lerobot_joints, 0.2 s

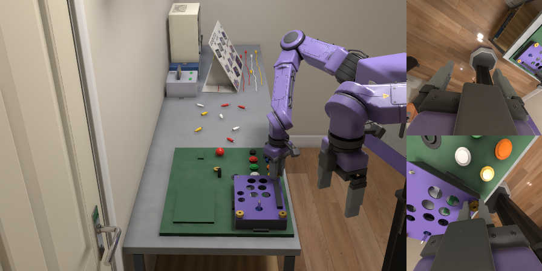R joints 126 83 19 139 -94 -76 149, 296 -293 75, 0 0 -100, -93 -36 0, 22. L joints 163 41 31 111 -17 -94 65, 439 242 392, 0 0 -100, 0 -100 0, 94. Torso joints 821. Base. Camera 939 897 982, -27 -83 -49, -95 32 -2
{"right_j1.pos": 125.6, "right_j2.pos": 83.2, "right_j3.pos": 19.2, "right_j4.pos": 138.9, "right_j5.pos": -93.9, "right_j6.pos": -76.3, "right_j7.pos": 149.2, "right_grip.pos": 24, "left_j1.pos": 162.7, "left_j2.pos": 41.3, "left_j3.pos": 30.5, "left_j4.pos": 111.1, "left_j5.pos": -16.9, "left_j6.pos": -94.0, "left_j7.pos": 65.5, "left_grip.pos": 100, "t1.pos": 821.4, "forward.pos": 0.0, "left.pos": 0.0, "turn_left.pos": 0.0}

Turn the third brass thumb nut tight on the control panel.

{"right_j1.pos": 126.2, "right_j2.pos": 82.7, "right_j3.pos": 18.7, "right_j4.pos": 138.7, "right_j5.pos": -93.8, "right_j6.pos": -76.0, "right_j7.pos": 115.2, "right_grip.pos": 40, "left_j1.pos": 162.5, "left_j2.pos": 41.2, "left_j3.pos": 30.6, "left_j4.pos": 110.8, "left_j5.pos": -16.8, "left_j6.pos": -94.1, "left_j7.pos": 65.4, "left_grip.pos": 100, "t1.pos": 820.8, "forward.pos": -0.2, "left.pos": 0.0, "turn_left.pos": 0.0}
